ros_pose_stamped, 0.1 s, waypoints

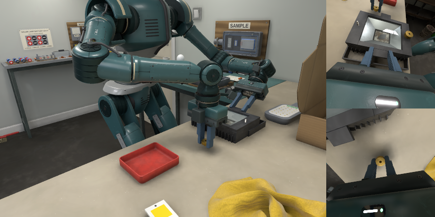R 465 -246 26, 0 -1 -100, 96 -27 0, 24. L 474 2 51, -19 -80 -57, -97 23 0, 39. Base. Camera 727 -794 375, -56 74 -37, 80 59 -3
right_pose: {position: {x: 0.4649, y: -0.2464, z: 0.0258}, orientation: {x: 0.796, y: 0.606, z: -0.002, w: 0.002}}
right_gripper: {position: 0.0239}
left_pose: {position: {x: 0.4742, y: 0.0016, z: 0.0514}, orientation: {x: 0.548, y: -0.697, z: 0.287, w: 0.363}}
left_gripper: {position: 0.0394}
base: {forward: 0.0000, left: 0.0000, turn_left: 0.000}

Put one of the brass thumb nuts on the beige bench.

right_pose: {position: {x: 0.4649, y: -0.2464, z: 0.0118}, orientation: {x: 0.801, y: 0.599, z: 0.000, w: 0.003}}
right_gripper: {position: 0.0006}
left_pose: {position: {x: 0.4746, y: 0.0012, z: 0.0514}, orientation: {x: 0.548, y: -0.694, z: 0.295, w: 0.361}}
left_gripper: {position: 0.0000}
base: {forward: 0.0005, left: 0.0002, turn_left: 0.000}
